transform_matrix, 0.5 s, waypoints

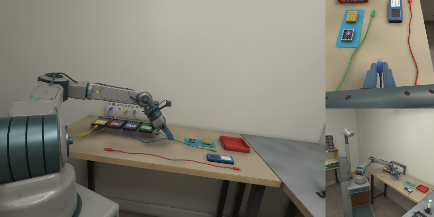R 616 -79 68, 28 -58 -77, -90 -43 -1, 11. Base. Camera -110 -335 401, 89 38 -25, 41 -91 9
matrix: 0.328 -0.903 0.279 0.616 -0.695 -0.430 -0.576 -0.079 0.640 -0.005 -0.768 0.068; gripper: 0.011
base: 0.000 0.000 0.000

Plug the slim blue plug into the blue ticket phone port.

matrix: 0.659 -0.509 0.554 0.587 -0.392 -0.861 -0.324 0.017 0.642 -0.003 -0.767 0.079; gripper: 0.000
